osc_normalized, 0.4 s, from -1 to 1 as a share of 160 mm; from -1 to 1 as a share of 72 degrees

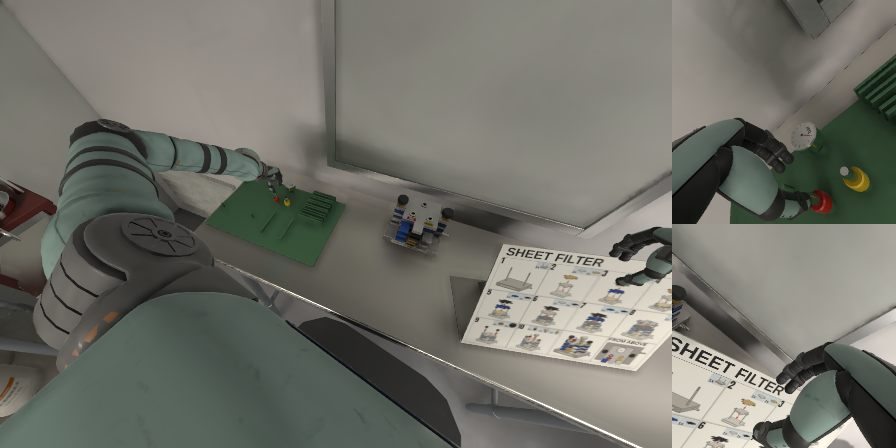R 444 -268 336, 0 -1 -100, 100 1 0, 43, tips 12 12 104, 18 67 105, 3 67 106. L 441 549 88, 0 0 -100, -95 -32 0, 32, tips 12 -17 105, 18 -62 105, 3 -62 106. Base. Head 33 54. Camera 56 41 673, 50 32 -81, 54 -84 0

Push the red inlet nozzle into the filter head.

[0.000, 0.000, 0.000, 0.000, 0.000, 0.000, -0.06, 0.000, 0.000, 0.000, 0.000, 0.000, 0.000, 0.000, 0.000, 0.000, -0.059, 0.018, -0.113, 0.000, 0.001, 0.007, 0.21, 0.000, 0.000, 0.000, 0.000, 0.000, 0.000, 0.000, 0.000, 0.000, 0.000, 0.000, 0.000, 0.000, 0.000]
